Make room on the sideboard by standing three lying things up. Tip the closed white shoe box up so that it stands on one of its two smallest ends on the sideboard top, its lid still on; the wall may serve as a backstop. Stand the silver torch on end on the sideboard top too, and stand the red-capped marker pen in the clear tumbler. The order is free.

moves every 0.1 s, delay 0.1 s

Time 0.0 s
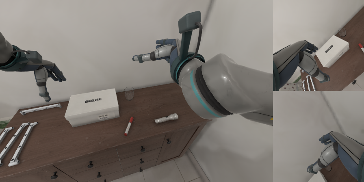C539 R508526330427521565564488576093t515490622i521603619m504605623r487605619l472601598e604534243 L424557327500600501510501401093t515510622i521397619m504395623r487394619l472398598e379572263

hold
Lm500501500
Li498500500m500515501r500508502l500502501
Li496500500m500539494r500536501l501519507
Li495500500m501557477r501558485l504543503
Lm502550466r503560464l509560482
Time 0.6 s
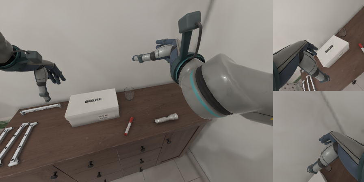C539 R508526330427521565564488576093t515490622i521603619m504605623r487605619l472601598e604534243 L424557327500600501510501401086t515510622i518397619m504423621r487418622l472410603e379572263

Lm502529471r504538462l509548467
Lm501511484r503516473
Lm501503494r501502490l502505487
Lt500499500i500501500r500501495l502502494
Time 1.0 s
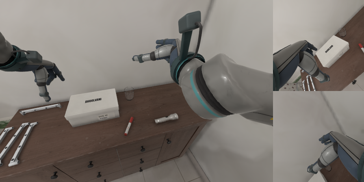C539 R508526330427521565564488576093t515490622i521603619m504605623r487605619l472601598e604534243 L424557327500600501510501401065t515510622i516397619m506463589r491468584l480466577e379572263

L505503500501505501500t500488500i499511503r500501497
L513509501503512503500t500488500i499510503r500501497
L518513502505516503500t500489500
L519514502505517503500t500488500i500510502
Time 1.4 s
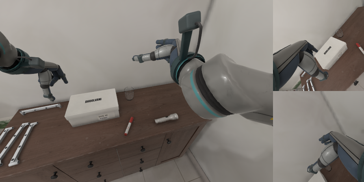C539 R508526330427521565564488576093t515490622i521603619m504605623r487605619l472601598e604534243 L428560327497600504499504400050t515499622i515406621m507463587r491469579l482468571e379573263

L518513501505517504500t500489500i500511502
L518513501505517504500t500491500i500512501
Re500500500 L518514501504518503500t500494500i500506501e498508494
L518514501504518503500t500495500i500504500
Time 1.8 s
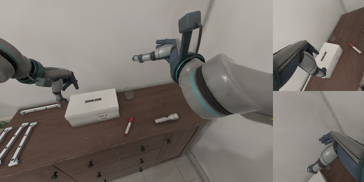C539 R508526330427521565564488576093t515490622i521603619m504605623r487605619l472601598e604534243 L436565328493599512473510404032t515488622i515419623m507463587r491468579l482468571e379577261

L518514501505517503500t500496500i500504500
L519513501505517503500t500496500i500502500
L518513501504517503500t500500499i500503500
L518514501504517504500t500499500
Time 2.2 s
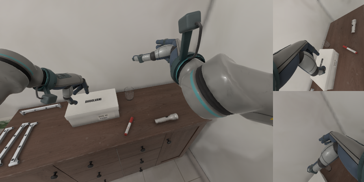C539 R508526330427521565564488576093t515490622i521603619m504605623r487605619l472601598e604534243 L443571329492598520449514415025t515482622i515422623m507463587r491468579l482468571e378580259

L518514501505518504500t500499500
L518513501505518503500t500499500i500504500m500500499
L518513501505517503500t501493498i501510499m500501497r500501497l501500498
L518514501504517503500t500499500i500499500m500500499r500500499l500499500
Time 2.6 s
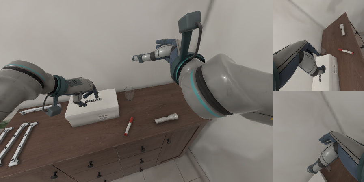C539 R508526330427521565564488576093t515490622i521603619m504605623r487605619l472601598e604534243 L451577330493595529428515432022t515481622i515426623m507463587r491468578l482468571e378583258

L518514501504518503500
L517514502505517504500i499494500m500500501
L517514502505517504500
L517513501504517503500l501500501
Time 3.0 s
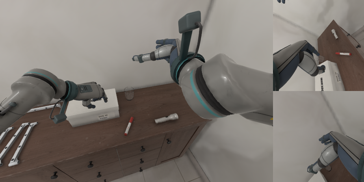C539 R508526330427521565564488576093t515490622i521603619m504605623r487605619l472601598e604534243 L459583331495593537412514454022t515481622i515424623m507463586r491468578l481467570e378583259

L518513501504518503500
L518514501505517503500
L517516502505517503500
L516519501504516503500
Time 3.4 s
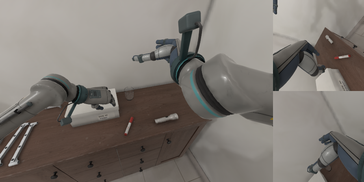C539 R508526330427521565564488576093t515490622i521603619m504605623r487605619l472601598e604534243 L466588331500590543404512476022t515481622i515424623m507464587r491468578l482468571e379581261

L516524501504516504500
L515529501504515503500
L514534502504514503500
L512540501504513503500
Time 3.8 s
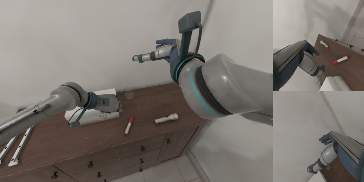C539 R508526330427521565564488576093t515490622i521603619m504605623r487605619l472601598e604534243 L474600332507588548400507503022t515481622i515424623m507464587r491468578l482468571e379579263

L511544501503512502500
L511548501503512502500
L511549502503511502500
L510548503503509502500
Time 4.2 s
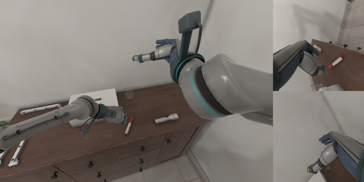C539 R508526330427521565564488576093t515490622i521603619m504605623r487605619l472601598e604534243 L479617333512586550402502519022t515481622i515424623m507464587r491468578l482468571e380577267

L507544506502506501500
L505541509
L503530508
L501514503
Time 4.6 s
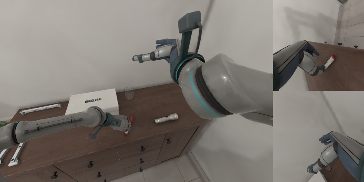C539 R508526330427521565564488576093t515490622i521603619m504605623r487605619l472601598e604534243 L483639336515585550404500529022t515481622i515424623m507464587r491468578l482468571e384573275

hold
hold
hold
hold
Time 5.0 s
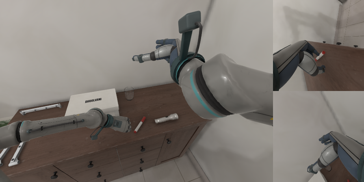C539 R508526330427521565564487576093t515490622i521603619m504605623r487605619l472601598e604534243 L483640336515585551404500529022t515481622i515424623m507464587r491468578l482468571e385572277

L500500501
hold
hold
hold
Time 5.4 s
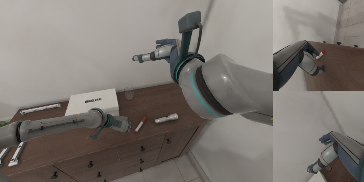C539 R508526330427521565564488576093t515490622i521603619m504605623r487605619l472601598e604534243 L483640337515585551404500529022t515481622i515424623m507464587r491468578l482468571e385572277

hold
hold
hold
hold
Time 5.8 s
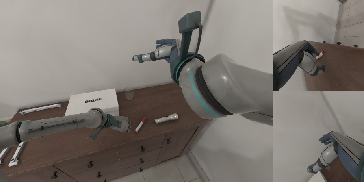C539 R508526330427521565564488576093t515490622i521603619m504605623r487605619l472601598e604534243 L483640337515585551404500529022t515481622i515424623m507464587r491468578l482468571e385572277

hold
L511492503500506500500
L522485505500511500500
L529490507500514501500
L530501507500514500500
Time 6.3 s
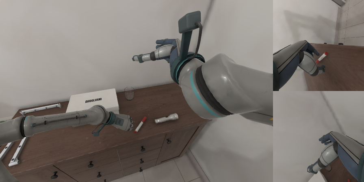C539 R508526330427521565564487576093t515490622i521603619m504605623r487605619l472601598e604534243 L487637338519585549407500536022t515481622i515424623m507464587r491468578l482468571e388569281

L527513508500512500500
L522521509500510500500
L513522508
L506519505
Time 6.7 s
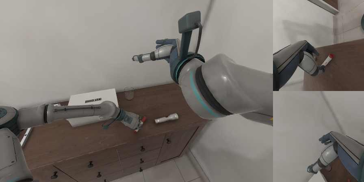C539 R508526330427521565564488576093t515490622i521603619m504605623r487605619l472601598e604534243 L499641341527585545415499553022t515481622i515424623m507464587r491468578l482468571e398568294

L502516503
L501515502
L501515502
L501514502
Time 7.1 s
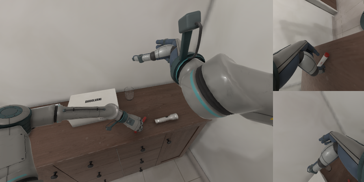C539 R508526330427521565564488576093t515490622i521603619m504605623r487605619l472601598e604534243 L501648342528585545415500553022t515481622i515424623m507464587r491468578l482468571e402571298

L500508501
hold
hold
hold
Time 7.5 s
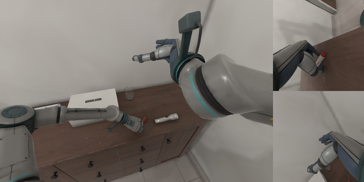C539 R508526330427521565564487576093t515490622i521603619m504605623r487605619l472601598e604534244 L501652343528585545415499553022t513480622i515424623m507464587r491468578l482468571e403572299

L500501500t503501500
L500499500
Lt502496500i500504500
hold
L499500500
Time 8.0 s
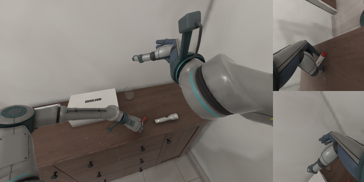C539 R508526330427521565564488576093t515490622i521603619m504605623r487605619l472601598e604534243 L501652343528585545415499553021t515480622i515425623m507464587r491468578l482468571e402572299

Lt501496500i500503500
Li500503500
Lt500496500i500503500
Lt500496500i500503500
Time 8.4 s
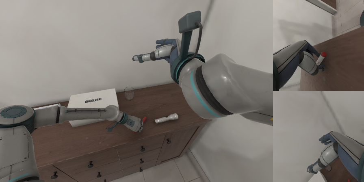C539 R508526330427521565564488576093t515490622i521603619m504605623r487605619l472601598e604534243 L501652343528585545415500553014t515476622i515430623m507464586r491468578l482468571e402572299

Lt500496500i500503500
Lt500496500i500504500
Lt500496500i500504499
Lt501496500i501505499
